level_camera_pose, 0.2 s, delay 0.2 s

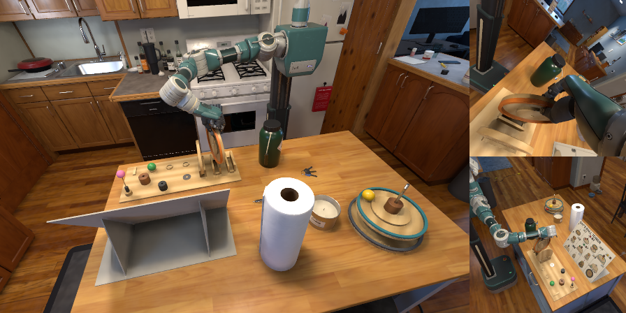R -94 458 712, 10 100 0, 97 -9 23, 4, tips 15 34 125, 28 51 126, 9 54 126, -10 42 56, -22 41 51. Base. Camera 667, -2 64 77, 100 4 0
R477614428510600500597491523004t500500500i500500500m500500500r500500500l500500500 B500500500

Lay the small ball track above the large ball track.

R496612416484599495593517532000t504535483i491485493m496485492l500500499
